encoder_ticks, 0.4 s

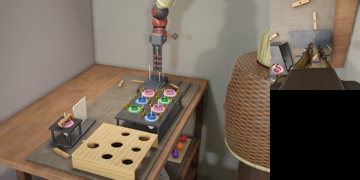R joints 29 35 36 74 1 35 -30, 580 -304 117, -1 1 -100, 0 -100 -1, 16. Torso joints 419. Base. Camera 89 1158 687, 36 -84 -41, -92 -39 0
2380,2449,2463,2885,2055,2446,1708,16,419,0,0,2048

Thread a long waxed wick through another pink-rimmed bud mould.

2379,2451,2462,2883,2055,2448,1708,0,419,0,0,2048
